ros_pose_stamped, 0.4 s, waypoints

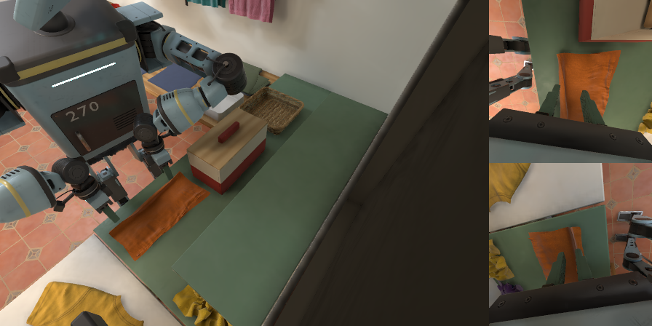R 304 -164 66, 33 5 -94, -94 -13 -33, 19. L 288 60 87, 15 0 -99, 99 -8 15, 40. Base. Camera 872 -122 817, -44 45 -78, 70 71 1
right_pose: {position: {x: 0.3039, y: -0.1641, z: 0.0658}, orientation: {x: -0.743, y: 0.648, z: -0.110, w: 0.127}}
right_gripper: {position: 0.0195}
left_pose: {position: {x: 0.2879, y: 0.0602, z: 0.0875}, orientation: {x: 0.733, y: 0.676, z: 0.055, w: 0.049}}
left_gripper: {position: 0.0397}
base: {forward: 0.0000, left: 0.0000, turn_left: 0.000}

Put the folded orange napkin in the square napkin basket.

right_pose: {position: {x: 0.3143, y: -0.1734, z: 0.0871}, orientation: {x: -0.751, y: 0.656, z: -0.053, w: 0.063}}
left_pose: {position: {x: 0.3052, y: 0.0464, z: 0.1046}, orientation: {x: 0.801, y: 0.598, z: -0.002, w: 0.002}}
left_gripper: {position: 0.0458}
base: {forward: 0.0000, left: -0.0001, turn_left: 0.000}
